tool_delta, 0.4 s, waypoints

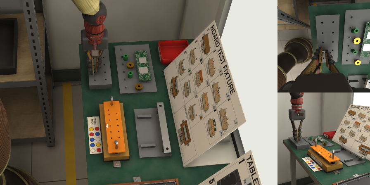R -75 1329 1101, -1 100 0, 99 1 12, 9. Camera 1386, 5 80 60, 100 -7 0

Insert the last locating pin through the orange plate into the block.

R462506426500500500491
